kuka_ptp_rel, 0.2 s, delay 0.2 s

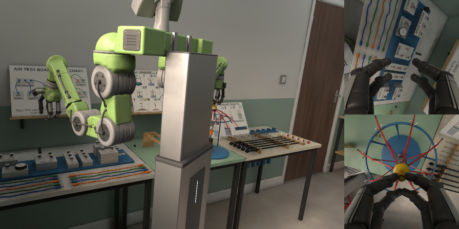R joints 92 51 49 16 110 160 121, 63 -778 352, 0 0 -100, -22 -98 0, 9, tips 18 -12 146, 18 13 146, -18 5 145, -18 -5 146. L joints -10 -6 81 63 114 155 -66, 555 114 326, 37 -7 -93, 91 -16 37, 40, tips 18 28 147, 18 -28 146, -18 -28 147, -18 28 146. Torso joints 670. Base. Camera -540 883 639, 48 -85 -22, -86 -50 7

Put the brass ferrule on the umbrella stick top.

R: PTP_REL {A1 -0.06, A2 0.32, A3 -0.11, A4 -0.52, A5 -0.65, A6 0.78, A7 2.29}
R: GRIP(0.0)
